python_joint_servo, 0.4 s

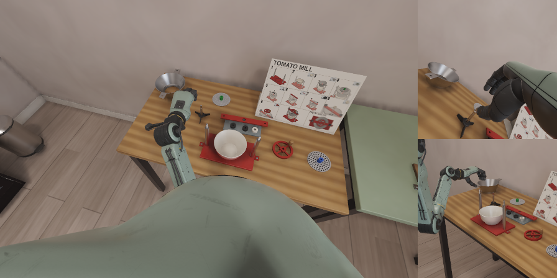R joints -36 4 121 -39 -63 31, 608 234 195, 58 -1 -82, 82 3 58, 43, tips 19 25 149, 27 87 150, 5 87 150, -16 88 145. Torso joints 637. Camera 97 15 802, 51 11 -85, 22 -98 0
arm.servo_j([-0.627, 0.063, 2.118, -0.674, -1.091, 0.536])
arm.gripper.move(0.043)
arm.move_thumb(0.019, 0.025, 0.149)
arm.move_index(0.027, 0.087, 0.150)
arm.move_middle(0.005, 0.087, 0.150)
arm.move_ring(-0.016, 0.088, 0.145)
torso.move(0.637)

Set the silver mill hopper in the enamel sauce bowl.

arm.servo_j([-0.536, 0.186, 1.841, -0.377, -0.806, 0.344])
arm.move_middle(0.005, 0.088, 0.150)
